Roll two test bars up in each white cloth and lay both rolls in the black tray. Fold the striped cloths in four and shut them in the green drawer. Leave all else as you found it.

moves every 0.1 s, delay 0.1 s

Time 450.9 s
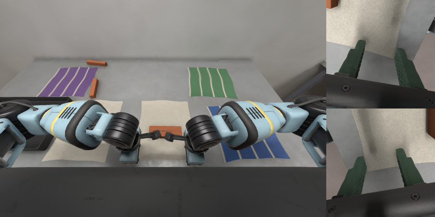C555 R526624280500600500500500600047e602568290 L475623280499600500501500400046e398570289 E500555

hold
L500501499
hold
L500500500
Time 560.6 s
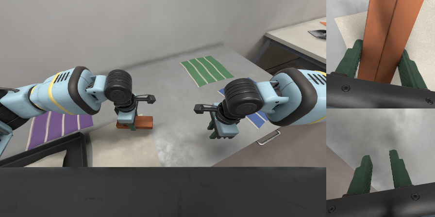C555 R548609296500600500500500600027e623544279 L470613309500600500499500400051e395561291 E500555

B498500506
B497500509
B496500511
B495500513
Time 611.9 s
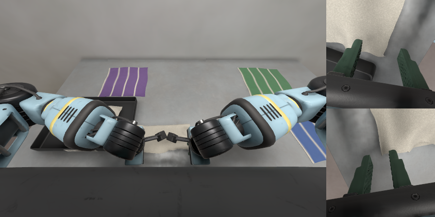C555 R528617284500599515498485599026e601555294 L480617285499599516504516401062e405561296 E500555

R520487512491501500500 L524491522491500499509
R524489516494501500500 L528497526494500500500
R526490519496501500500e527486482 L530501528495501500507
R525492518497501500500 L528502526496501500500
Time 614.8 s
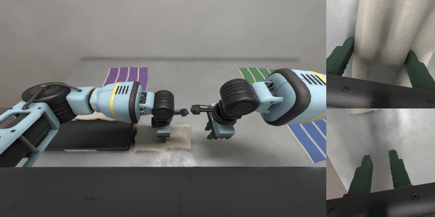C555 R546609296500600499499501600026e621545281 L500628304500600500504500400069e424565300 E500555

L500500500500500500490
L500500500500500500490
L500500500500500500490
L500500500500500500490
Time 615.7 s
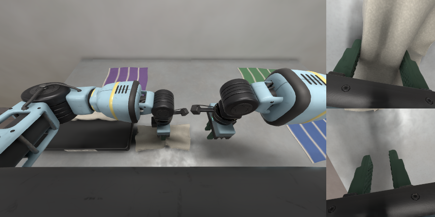C555 R546609296500600499499501600026e621545281 L501628304500600499504499400055e424565300 E500555

L500496500
L500490500
L500484500
L500480500
L499476500
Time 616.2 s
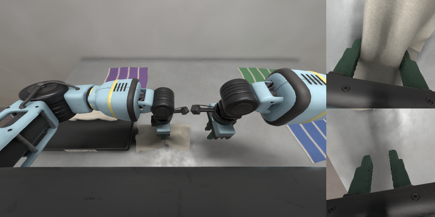C555 R546609296500600499499501600026e621545281 L501624304500600500504500400055e424563300 E500555

L498475500
L496476501
L491478501
L486478502
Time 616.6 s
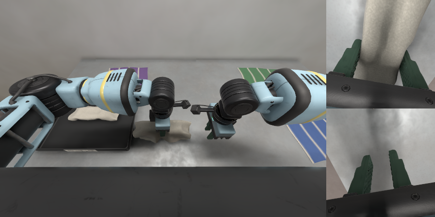C555 R546609296500600499499501600026e621545281 L500614304500600499504499400055e422558301 E500555

L480478503
L476479504500500501500e478485497
L473481504501500501500e475485495
L471483504e474488493
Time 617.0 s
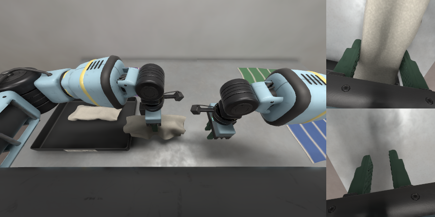C555 R546609296500600499499501600026e621545281 L492605306500600500504500400054e415553300 E500555

L469487505502500500500e471492490
L466492505503501500500e466495486
L463496505505501500500e465496483
L462499504505500500500e464497480
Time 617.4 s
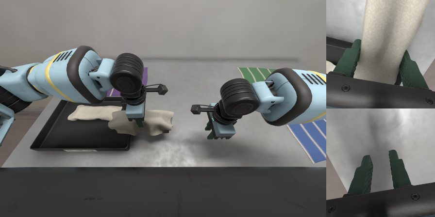C555 R546609296500600499499500600026e621545281 L478599308500600503503503400054e402549296 E500555

L462500504505500500500e465497478
L462499504505501500500
L461500504505501501500
L461499505505500501500
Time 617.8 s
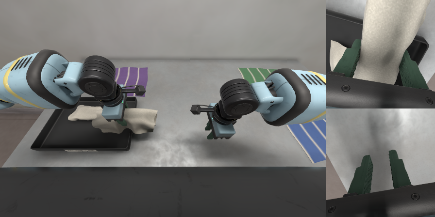C555 R546609296500600499499501600026e621545281 L461600310500599511502511401054e386548286 E500555

L462499505505500500500
L462499504505501500500
L461500504505501501500
L462500504505500500500
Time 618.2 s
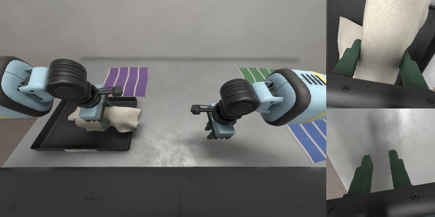C555 R546609296500600499499501600026e621545281 L444600312500598519501519402055e372548273 E500555

L462499505505500500500
L462499505505500500500
L466499504505501500500
L472499503504501500500
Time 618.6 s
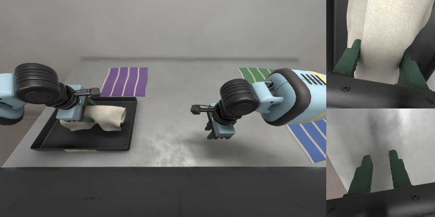C555 R546609296500600499499501600026e621545281 L427600314500596526501526404055e362547258 E500555

L480499502503500501500
L488499501
L495499500501500500500
L498499500
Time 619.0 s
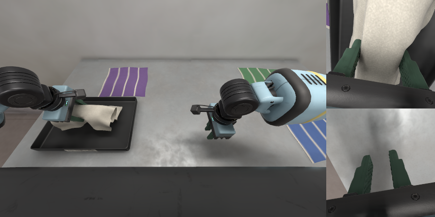C555 R546609296500600499499501600026e621545281 L418600315499595531500531405055e359546249 E500555

hold
hold
hold
hold
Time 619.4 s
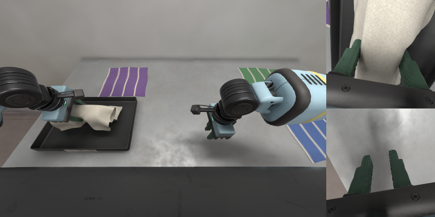C555 R546609296500600499499501600026e621545281 L417600315500595531500531405055e358546248 E500555

hold
hold
L500501500502500500500
L499503500504500500500
L497507500506500500500
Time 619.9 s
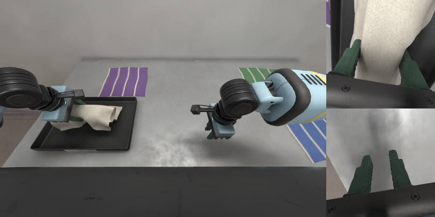C555 R546609296500600499499501600026e621545281 L417601315500595532500532405055e358546248 E500555

L496510500508500500500
L495513500509500500500
L496513500509500499500
L497512499507500499500
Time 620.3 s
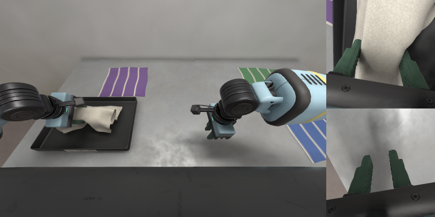C555 R546609296500600499499501600026e621545281 L415605316499590543500543410055e357547243 E500555

L498510497505500500500
L499508496
L500507495
L500507495
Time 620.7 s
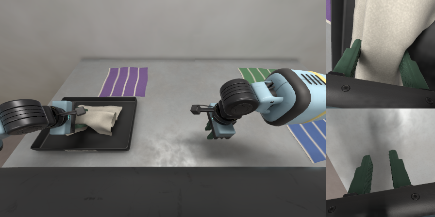C555 R546609296500600499499501600026e621545281 L414610315500587550500550413055e356548239 E500555

L500506495
L500506495
L500506495499500500500
L500506494
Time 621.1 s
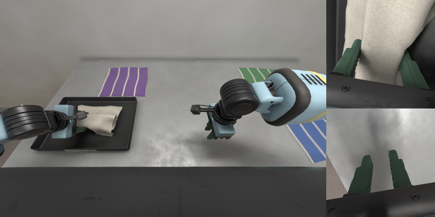C555 R546609296500600499499501600026e621545281 L414614313500587550500550413055e356549238 E500555

L501505494498500500500
L501505494497500500500
L500505494497500500500
L500505493497500500500
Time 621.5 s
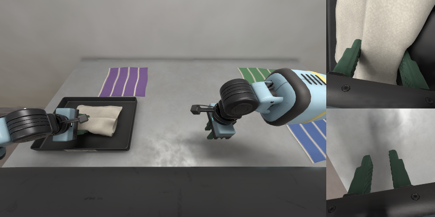C555 R546609296500600499499501600026e621545281 L414617310500588547500547412055e356549238 E500555

L500505493497500500500
L500505494495500500500
L500505494493500500500
L500505494491500500500
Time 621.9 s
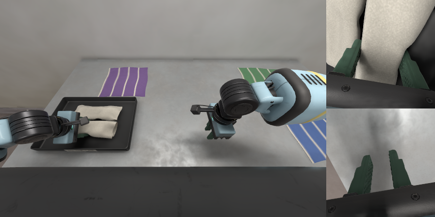C555 R546609296500600499499501600026e621545281 L414620307500591541500541409055e356550238 E500555

L500505494490500500500e503498511
L501505495488500500500e503500513
L500504495487500500500e504503513
L500505495487500500500e504503513
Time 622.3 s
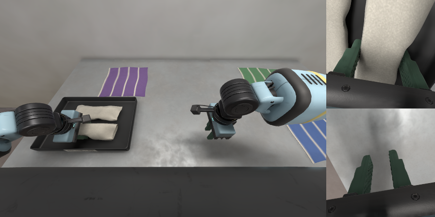C555 R546609296500600499499501600026e621545281 L414622305500596527500527404055e357550243 E500555

L500503497488500500500e505501515
L500502497489500500500
L500502498491500500500
L500501498493500500500
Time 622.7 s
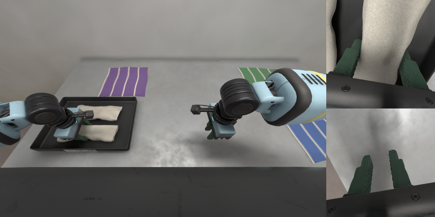C555 R546609296500600499499501600026e621545280 L414624303500600508500508400055e359550248 E500555

L500502498495500500500
hold
L501502497498500500500
hold
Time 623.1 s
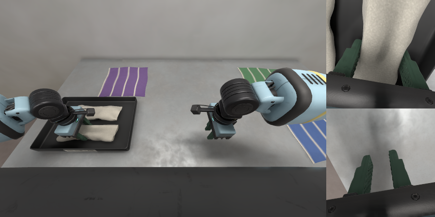C555 R546609296500600499499501600026e621545281 L414624303500600502500502400055e360551251 E500555

hold
L500502498
L500503498
L500504498
L500504497
L500505497
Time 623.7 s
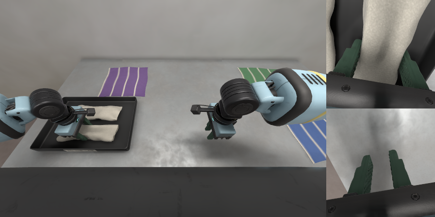C555 R546609296500600499499501600026e621545281 L414624304500600502501502400055e360551251 E500555

L501506497
L501498499500500500500
L500495500500500500500
hold
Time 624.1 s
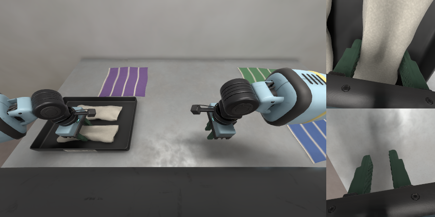C555 R546609296500600499499501600026e621545280 L414624303500600501500501400055e360551251 E500555

hold
hold
hold
L500500499499500500518
hold
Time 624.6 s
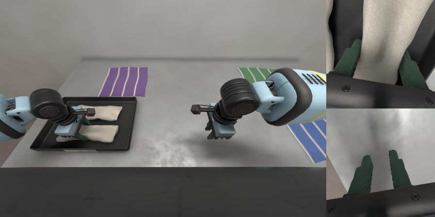C555 R546609296500600499499501600026e621545281 L414624303500600501500501400056e360551251 E500555

L500500499
hold
hold
L500500500
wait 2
L500497500
L500493500
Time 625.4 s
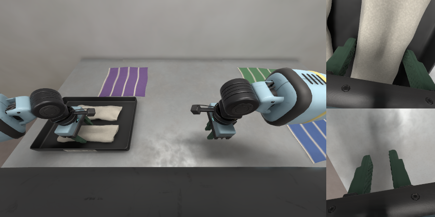C555 R546609296500600499499501600026e621545281 L414624303500600500500500400072e360551251 E500555

L500488500
L500484500
L500481500
L500478500
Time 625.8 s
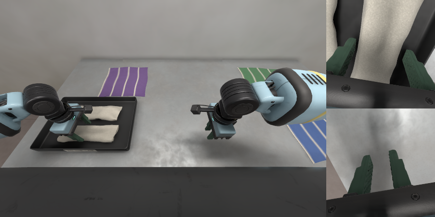C555 R546609296500600499499501600026e621545281 L414618303500600500501500400072e360550251 E500555

L500474500
L500471500
L500468500
L500467500
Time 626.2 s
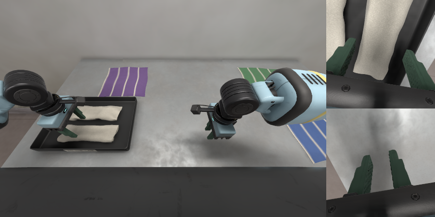C555 R546609296500600499499501600026e621545281 L414606303500600500500500400072e359547249 E500555

L500474500
L500484500
L500492500
hold
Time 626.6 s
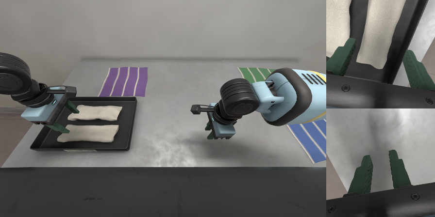C555 R546609296500600499499501600026e621545281 L414596303500600500500500400072e359544249 E500555

hold
hold
R499500504500500500503 L503501504
R498500510500500500505 L508502509500500500497
R496500518 L514504516e508499520
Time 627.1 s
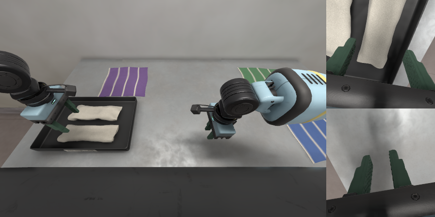C555 R546609297500600500499500600029e621545281 L415596304500600500501500400072e359544250 E500555

R495499525500500500504 L520505523
R493499532 L526505530
R492500537500500500503 L530506533500500500497
R491499540 L532506535
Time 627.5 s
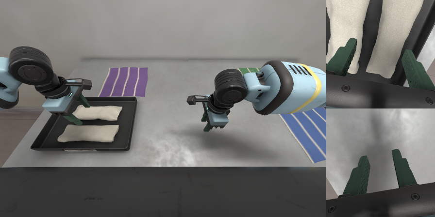C555 R544609307500600499499501600035e617545285 L423598313500600500501500400069e365545263 E500555

R491498540501500500504 L533507535
R491498540e480497514 L533507535e531502536
R491499540501500500503e479497514 L532506536501500500496
R492499540e478499513 L532505536
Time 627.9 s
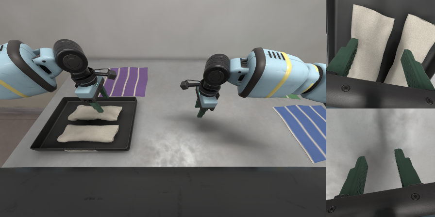C555 R540608324500600499499501600042e608545291 L438601328500600499501499400066e378547280 E500555

R492498539501500500504e477500512 L532506535
R491498539e475500512 L532507535
R491499540501500500504e473501512 L532507535501500500496
R491499540e470501512 L532507536
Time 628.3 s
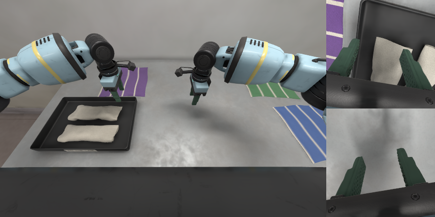C555 R536607341500600499499501600049e598545296 L452604344500600499501499400062e394548292 E500555

R491498539e468501511 L531506535
R492498535e469501509 L528505531
R494499529501501500503e472501507 L523505526
R496499521 L516503518
